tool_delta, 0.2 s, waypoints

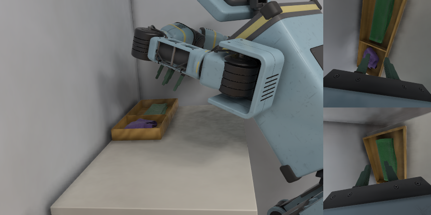R -19 266 1662, -51 86 9, 84 52 -15, 40. L 12 260 1448, -51 85 10, 84 52 -16, 40. Base. Camera 1206, -2 24 97, 100 8 0

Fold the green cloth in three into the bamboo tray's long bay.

done
